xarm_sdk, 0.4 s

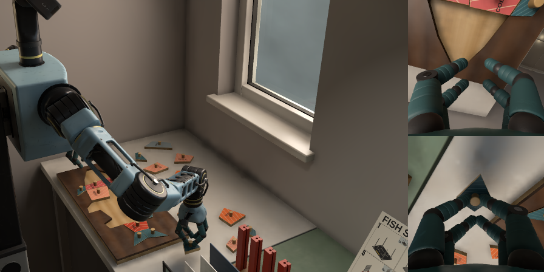R 397 -305 885, 1 0 -100, -65 76 -1, 7, tips 19 -13 130, 19 11 131, -19 6 130, -19 -6 130. L 272 307 898, 0 0 -100, -96 -29 0, 23, tips 19 20 131, 19 -19 131, -19 -19 131, -19 19 131. Base. Camera -293 -1372 1872, 50 74 -44, 84 -55 3
right.set_servo_cartesian([396.6, -304.7, 885.3, -179.6, 0.2, -139.1])
right.set_gripper_position(56)
right.move_thumb(18.8, -12.8, 130.3)
right.move_index(18.6, 10.8, 130.6)
right.move_middle(-18.6, 5.7, 129.6)
right.move_ring(-18.6, -5.7, 129.9)
left.set_servo_cartesian([272.3, 306.5, 898.5, -179.9, 0.0, -73.2])
left.set_gripper_position(174)
left.move_thumb(18.6, 19.7, 130.8)
left.move_index(18.6, -19.4, 130.7)
left.move_middle(-18.6, -19.1, 130.6)
left.move_ring(-18.6, 18.9, 130.5)
base.move(0.0, 0.0, 0.0)

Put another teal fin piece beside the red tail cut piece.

right.set_servo_cartesian([352.4, -230.2, 898.2, -180.1, 0.2, -109.7])
right.set_gripper_position(0)
right.move_thumb(18.8, -6.1, 128.1)
right.move_index(18.6, -1.5, 125.0)
right.move_middle(-18.6, -4.0, 124.6)
right.move_ring(-18.6, 4.7, 124.7)
left.set_servo_cartesian([272.6, 306.8, 898.5, -179.9, 0.0, -73.2])
left.move_index(18.6, -19.8, 130.8)
left.move_middle(-18.6, -18.6, 130.6)
left.move_ring(-18.6, 18.3, 130.5)
base.move(0.1, 0.0, 0.0)
